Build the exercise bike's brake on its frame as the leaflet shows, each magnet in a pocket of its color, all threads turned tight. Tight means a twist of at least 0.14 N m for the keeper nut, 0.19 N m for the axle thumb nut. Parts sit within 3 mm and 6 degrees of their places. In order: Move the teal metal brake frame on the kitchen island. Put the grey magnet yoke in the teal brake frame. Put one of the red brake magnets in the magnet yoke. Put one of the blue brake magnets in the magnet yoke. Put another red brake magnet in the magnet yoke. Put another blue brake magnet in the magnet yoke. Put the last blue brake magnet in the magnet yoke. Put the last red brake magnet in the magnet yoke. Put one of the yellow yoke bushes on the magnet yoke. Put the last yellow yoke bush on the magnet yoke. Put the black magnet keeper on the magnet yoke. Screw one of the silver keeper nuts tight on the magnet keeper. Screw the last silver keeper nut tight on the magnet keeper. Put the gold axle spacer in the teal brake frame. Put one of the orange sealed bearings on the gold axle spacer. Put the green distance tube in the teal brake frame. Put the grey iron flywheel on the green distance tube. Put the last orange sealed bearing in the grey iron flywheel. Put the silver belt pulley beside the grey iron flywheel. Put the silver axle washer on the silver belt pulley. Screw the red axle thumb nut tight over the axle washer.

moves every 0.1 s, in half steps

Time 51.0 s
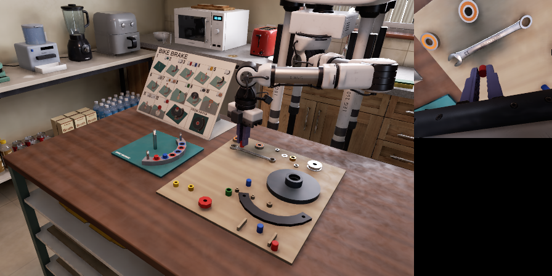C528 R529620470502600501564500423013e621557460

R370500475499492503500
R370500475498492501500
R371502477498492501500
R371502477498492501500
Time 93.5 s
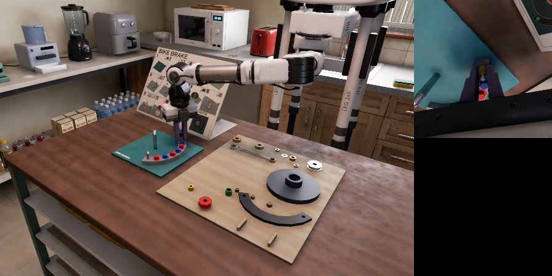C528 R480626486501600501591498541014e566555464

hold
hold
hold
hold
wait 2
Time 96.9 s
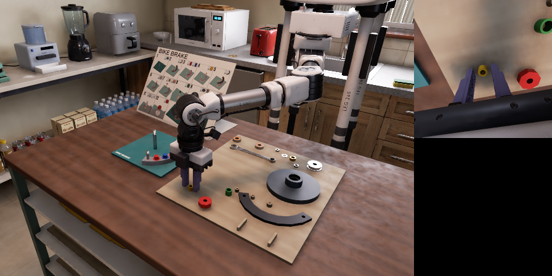C528 R492630422501600500580500440028e573565461

R500504500
hold
R500500500500500500472
hold
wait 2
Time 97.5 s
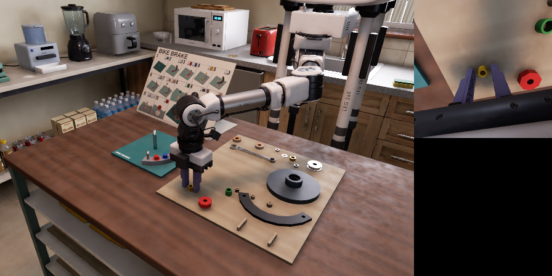C528 R492631422501600500580500440023e573565461

hold
hold
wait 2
R500496500
R498490501
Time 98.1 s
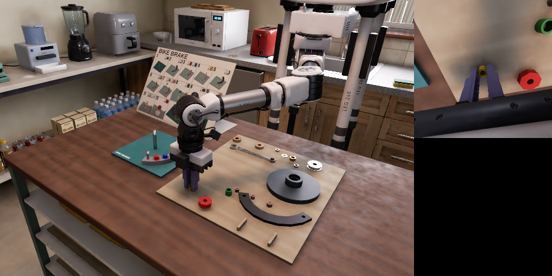C528 R492630422501600500580500440014e573565461

R494480505500504500500
R486472513500512500500
R468462530500526500500
R446456546500542500500
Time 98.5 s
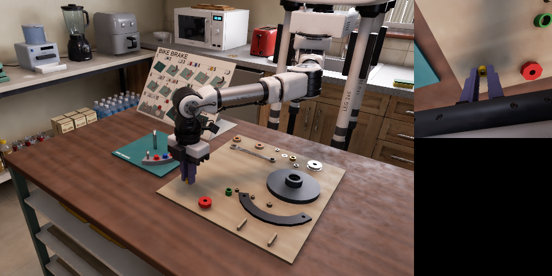C528 R489625425501600500574500433014e571562462

R424456565500560500500
R410460578500572500500
R402468584500578500500
R404476583500576500500
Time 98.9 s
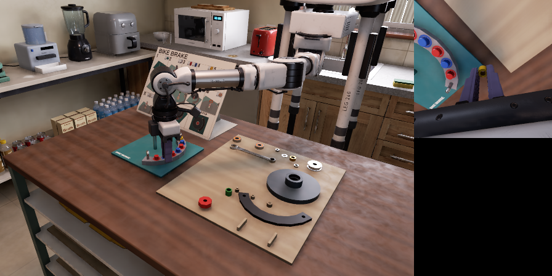C528 R471616440501600500534500406014e557559468

R416488571500566500500
R433498557500554500500
R459508536500536500500
R478514519500518500500
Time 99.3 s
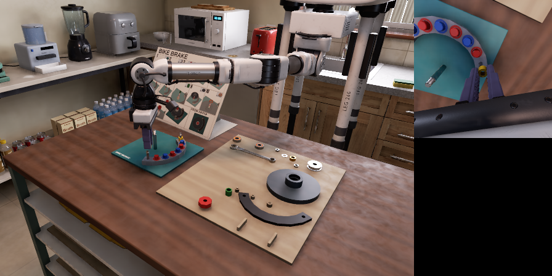C528 R457615453501600500495500400014e544559477

R492510506500506500500
hold
hold
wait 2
R500502500
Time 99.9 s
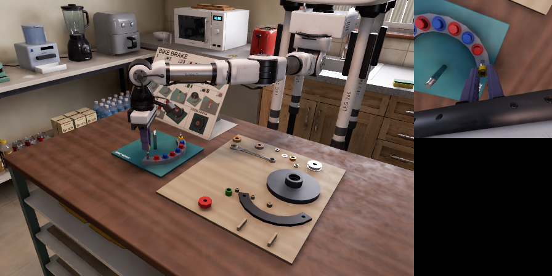C528 R456617454501600500492500400014e543560478

R501506502
R501508502
R500510500
R500512500
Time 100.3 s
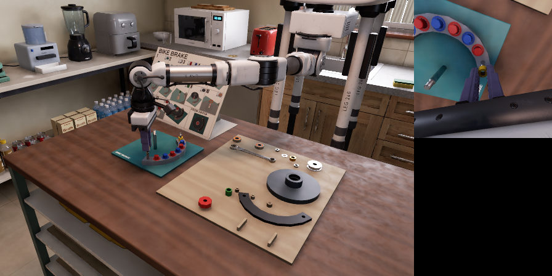C528 R456618454501600500492500400014e543561478

R500512500
R500512500
R500512500
R500512500
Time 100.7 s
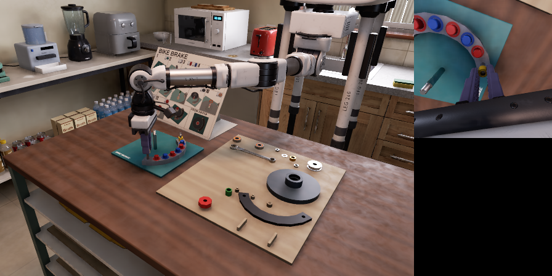C528 R456620454501600500492500400014e543562477

R500510500
R500512500
R500512500
R500512500
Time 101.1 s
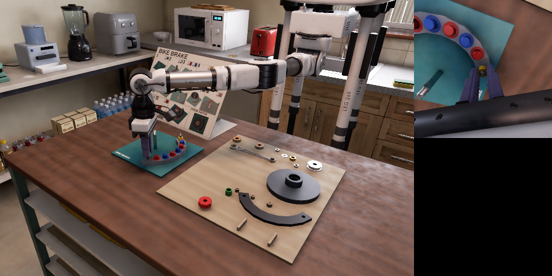C528 R456623454501600500492500400014e543563477

R500512500
R500512500
R500512500
R500508500
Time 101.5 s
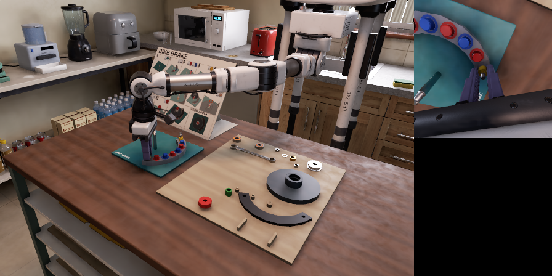C528 R456626454501600500492500400014e543564477

hold
hold
hold
R499502498500502500510
hold
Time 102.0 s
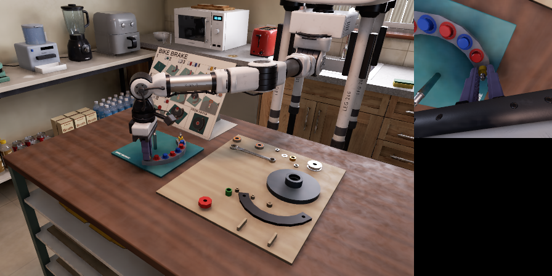C528 R456626454501600500491500400014e543564477

hold
hold
hold
hold
R500482500
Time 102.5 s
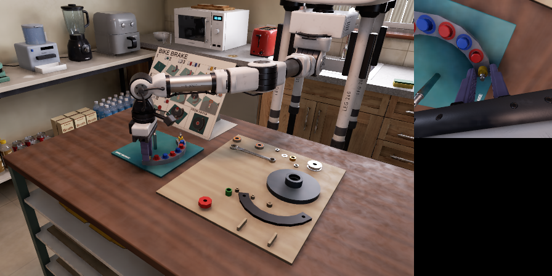C528 R456626454501600500491500400024e543565477

R500464500
R500450500
R505450498
R519466489
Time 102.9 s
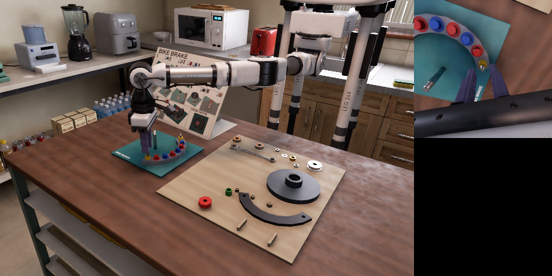C528 R457617454501600500491500400024e543560477

R539488474500500500517
R565500455500502500500
R585502441500504500500
R599504433500504500500
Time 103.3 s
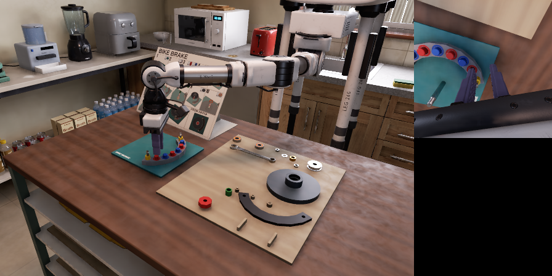C528 R469616445501600500490500401027e556559469

R606508430500504500500
R610510428500504500500
R610512428502504499500
R608514429502504499500
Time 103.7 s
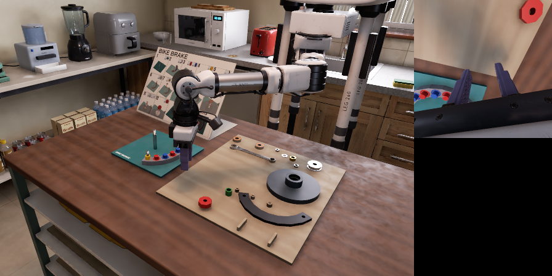C528 R491618430501600500487500401041e576559460

R608516429502504499500
R607516427500504500500
R609516426500504500500
R608516429500504500500
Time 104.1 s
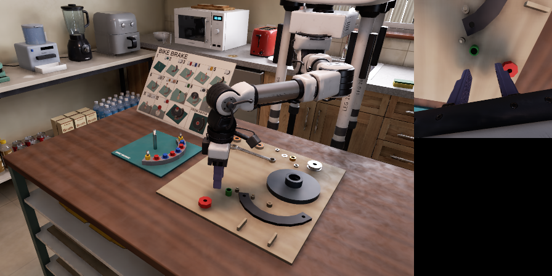C528 R514621414500600500484500401041e593560457

R608514429500504500500
R608510429499504498500
R605508431499504498500
R592506441500504500500
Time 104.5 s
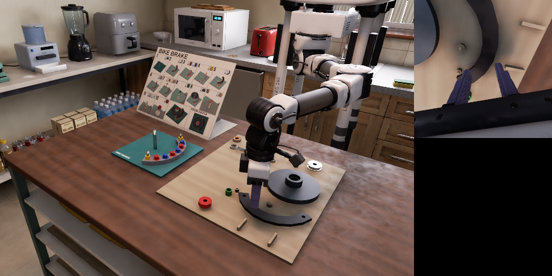C528 R533623401500600500481500402041e605562457

R573506452
R545502469500502500500
R521502484
R508500494
